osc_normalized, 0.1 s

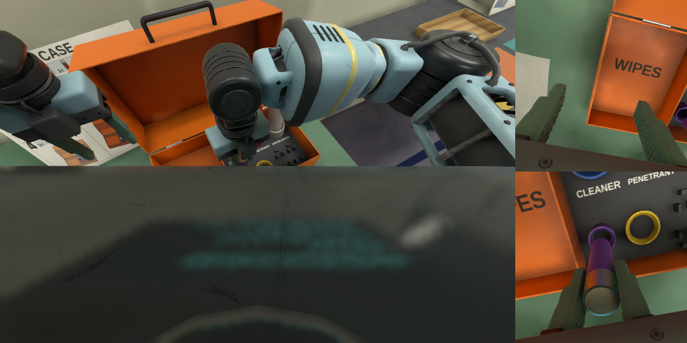R 324 39 151, 1 2 -100, 47 -88 -1, 28. L 306 286 241, -1 0 -100, 46 -89 -1, 69. Base. Head 0 66. Camera 125 0 522, 41 0 -91, 0 -100 0

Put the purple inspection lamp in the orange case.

[0.000, -0.006, -0.015, 0.000, 0.000, 0.000, 0.61, 0.000, 0.000, 0.000, 0.000, 0.000, 0.000, -0.26, 0.000, 0.000, 0.000, 0.000, 0.000]
